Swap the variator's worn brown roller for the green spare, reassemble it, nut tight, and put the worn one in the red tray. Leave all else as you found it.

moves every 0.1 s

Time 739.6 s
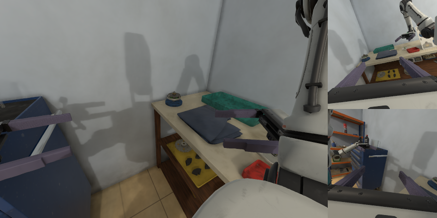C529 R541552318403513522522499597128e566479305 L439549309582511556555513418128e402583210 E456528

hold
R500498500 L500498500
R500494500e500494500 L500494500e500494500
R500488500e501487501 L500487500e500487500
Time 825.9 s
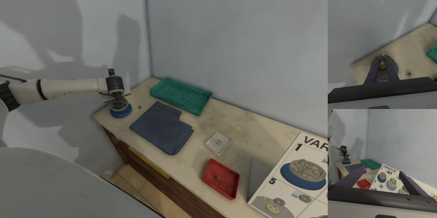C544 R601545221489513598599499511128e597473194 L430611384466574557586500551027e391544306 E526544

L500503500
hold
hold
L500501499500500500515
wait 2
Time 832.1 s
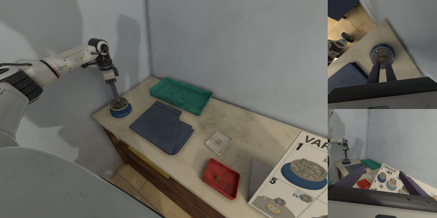C544 R601545221489513598599499511128e596473194 L431604382499600500453500588018e401543314 E526544

L499502500500500499500
L499503500
L499504500
L500505500
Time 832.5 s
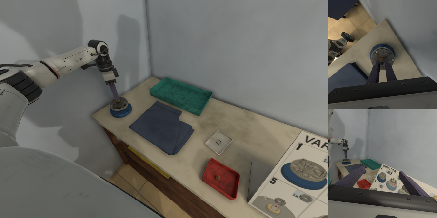C544 R601545221489513598599499511128e596473194 L431606382500600500453501589018e400543314 E526544

L500505500
L500505500
L500505500
L500504500
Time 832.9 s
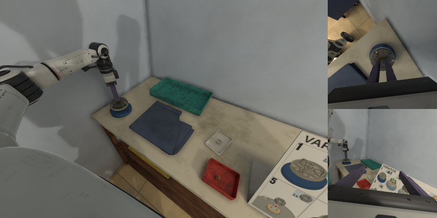C544 R601545221489513598599499511128e596473194 L431608382500600500453500589018e400544314 E526544

L500504500
hold
hold
L500503500500518500500
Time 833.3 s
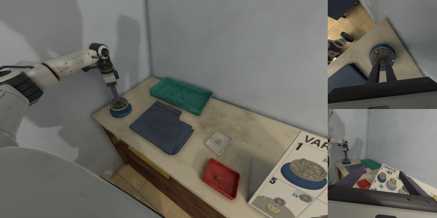C544 R601545221489513598599499511128e596473194 L431608382500600500457500590018e400544314 E526544

L499503500500537500500
L499503500500547500500
L500503501500552500500
L500503501500554500500
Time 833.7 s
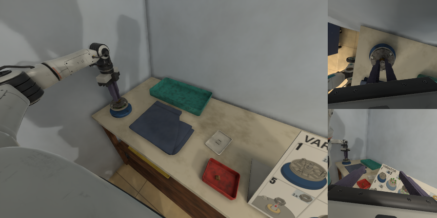C544 R601545221489513598599499511128e596473194 L431608382500600500528500596018e400544314 E526544

L500503500500554500500
L500503500500554500500
L500503500500555500500e499497499
L500503500500555500500
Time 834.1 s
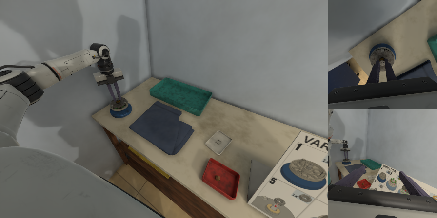C544 R601545221489513598599499511128e597473194 L431609382500600500590500543018e400544314 E526544

L500503500500555500500
L500503500500555500500
L500503500500554500500
L500503500500554500500
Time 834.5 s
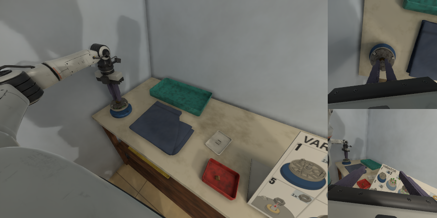C544 R601545221489513598599499511128e597473194 L431609382500600500593500463018e400544314 E526544

L500503500500555500500
L500503500500555500500
L500503500499555500500
L500503500499555500500
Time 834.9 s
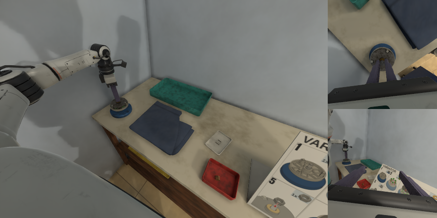C544 R601545221489513598599499511128e597473194 L431609382500600500534500406018e400544314 E526544

L500503500500554500500
L499503500500554500500
L499503500500555500500
L499503500500555500500e499497500
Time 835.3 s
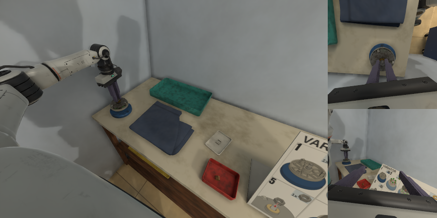C544 R601545221489513598599499511128e597473194 L431609382500600500454500411018e400544314 E526544

L499503500500555500500
L499503500500554500500
L499503500500553500500
L499503500500550500500
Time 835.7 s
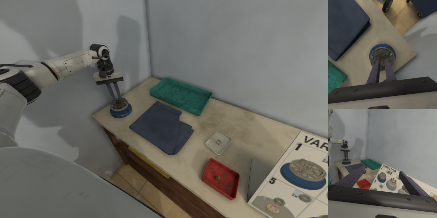C544 R601545221489513598599499511128e597473194 L431609382500600500404500473018e400543314 E526544

L499503500500542500510
L499503500500525500509
hold
hold
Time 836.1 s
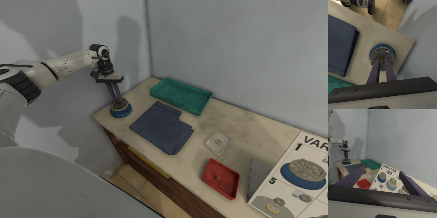C544 R601545221489513598599499511128e597473194 L431609382500600500400500504022e400543314 E526544

hold
hold
L500499500500497500500
L501499500500482500500
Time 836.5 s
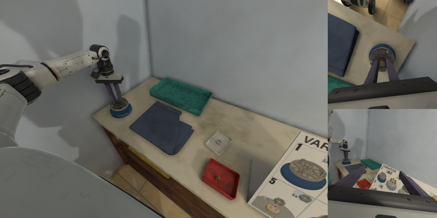C544 R601545221489513598599499511128e597473194 L431610382500600500400500498027e400543313 E526544

L501500501500466500500
L500500500500455500500
L500499500500449500500
L500499500500446500500
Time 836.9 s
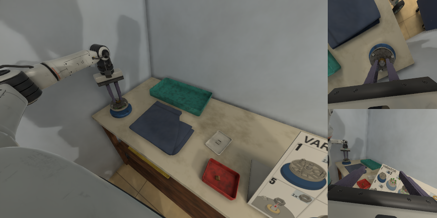C544 R601545221489513598599499511128e597473194 L431609382500600500426500433027e400543313 E526544

L500500500500446500500e500496501
L500500500500446500500
L500499500500446500500
L500500500500446500500
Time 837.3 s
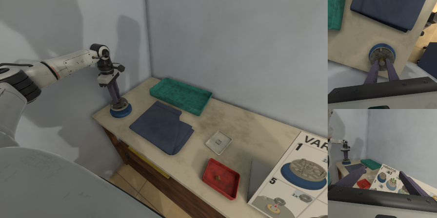C544 R601545221489513598599499511128e597473194 L431609382500600500500500400027e400542314 E526544

L500500500500446500500
L500500500500446500500
L500500500500446500500
L500500500500446500500
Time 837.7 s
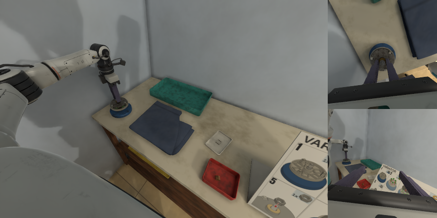C544 R601545221489513598599499511128e597473194 L431609382500600500575500433027e400543314 E526544

L500500500500447500500
L500500500500447500500
L500500500500446500500
L500500500500446500500
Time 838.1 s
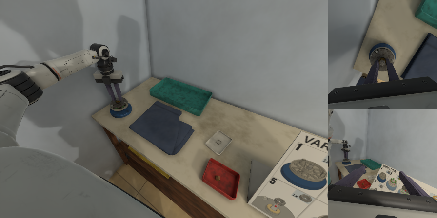C544 R601545221489513598599499511128e597473194 L431609382500600500599500510027e400544314 E526544

L500500500500446500500
L500500500500446500500
L500500500500446501500
L500499500500446501500e500497500
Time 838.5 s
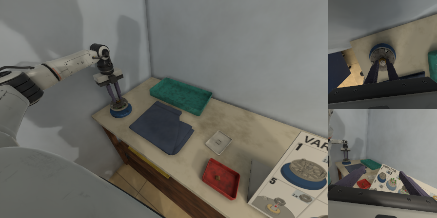C544 R601545221489513598599499511128e597473194 L431609382500600500559500581027e400544314 E526544

L500499501500446500500
L500500500500446500500
L500500500500447500500
L500500500500452500500
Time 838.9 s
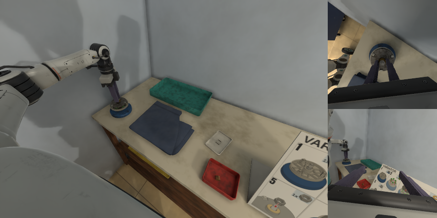C544 R601545221489513598599499511128e597473194 L431609382500600500482500598027e400544314 E526544

L500500500500459500500
L500500500500476500500
L500500500500492500500
hold
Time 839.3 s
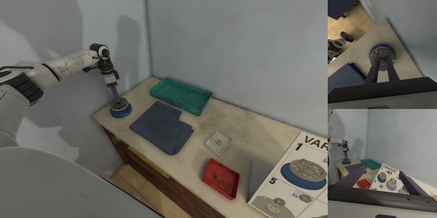C544 R601545221489513598599499511128e597473194 L431609382500600500453500588027e400544314 E526544

L500500500500501500480
hold
hold
hold
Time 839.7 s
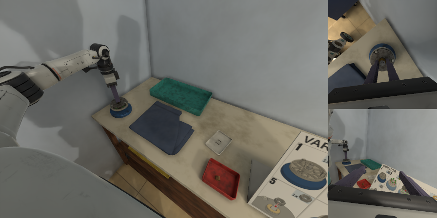C544 R601545221489513598599499511128e597473194 L431609382500600500454500589019e400544314 E526544

hold
hold
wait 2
L500500500500518500500
L500500500500536500500
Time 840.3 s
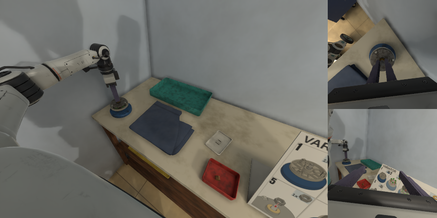C544 R601545221489513598599499511128e597473194 L431609382500600500464500593018e400544314 E526544

L500500500500546500500
L500500500500551500500
L500500500500554500500
L500500500500554500500
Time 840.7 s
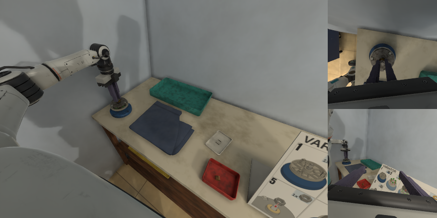C544 R601545221489513598599499511128e597473194 L431609382500600500539500592018e400544314 E526544

L500500500500554500500
L500500500500554500500
L500500500500554500500e500495501
L500500500500554500500
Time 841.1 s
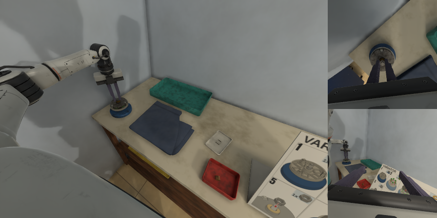C544 R601545221489513598599499511128e597473194 L431609382500600500594500533018e400543314 E526544

L500500499500554500500
L500500499500554500500
L499500499500554500500
L499500500500554500500
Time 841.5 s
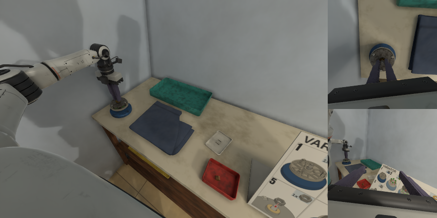C544 R601545221489513598599499511128e597473194 L431609382500600500588500452018e400543313 E526544

L499500500500553500500
L499500500500553500500
L499500500500554500500
L499500500500554500500
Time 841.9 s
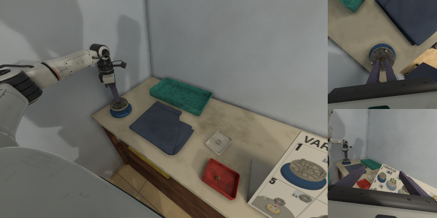C544 R601545221489513598599499511128e597473194 L431609382500600500524500403018e400543314 E526544

L499500500500554500500
L499500500500554500500
L499500500500554500500
L499500500500554500500
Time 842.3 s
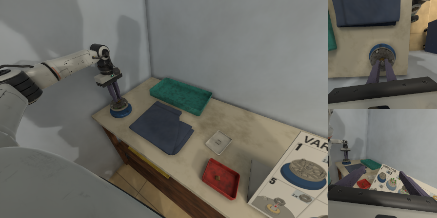C544 R601545221489513598599499511128e597473194 L431609382500600500444500417018e400543314 E526544

L499500500500554500500
L499500501500553500500e500496500
L499500501501548500500
L499500501501541500510
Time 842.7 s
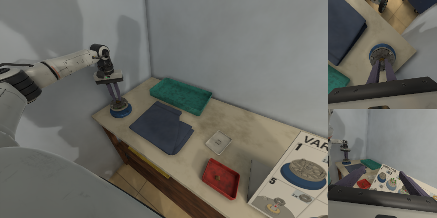C544 R601545221489513598599499511128e597473194 L431609382500600500402500482018e400542314 E526544

L499500501500524500509
L500500501500508500500
hold
L501499500501497500500
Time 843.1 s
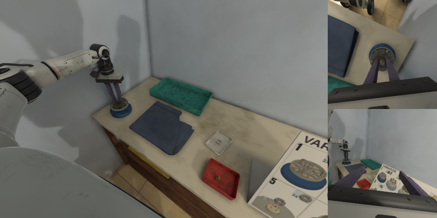C544 R601545221489513598599499511128e597473194 L431609382500600500400500504027e400542314 E526544

L500499500500481500500
L500500500500465500500
L501501500500454500500
L500500500500448500500
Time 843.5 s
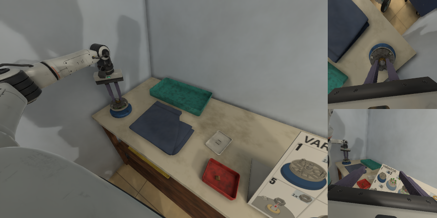C544 R601545221489513598599499511128e597473194 L431609382500600500409500458027e400543314 E526544

L500500500500447500500
L500500500500447500500
L500500500500446500500
L500500500500446500500
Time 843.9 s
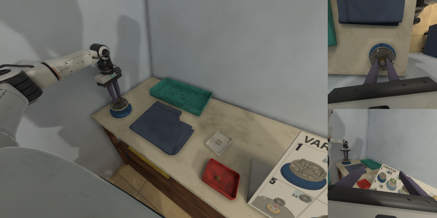C544 R601545221489513598599499511128e597473194 L431609382500600500469500405027e400543314 E526544

L500500500500446500500
L500500500500446500500e499497499
L500500500500446500500
L500500500500446500500
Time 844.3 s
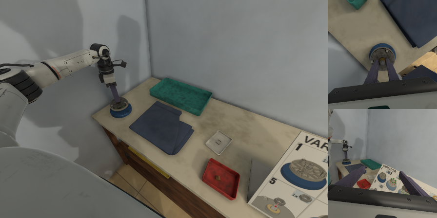C544 R601545221489513598599499511128e597473194 L431609382500600500550500414027e400543314 E526544

L500501499500446500500
L500500500500446500500
L500499500500446500500
L500500500500446500500
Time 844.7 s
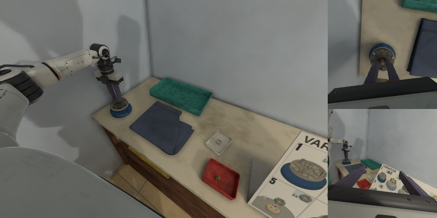C544 R601545221489513598599499511128e597473194 L431609382500600499598500479027e400543314 E526544

L500500500500447500500
L500500500500447500500
L500500500500446501500
L500500500500446501500
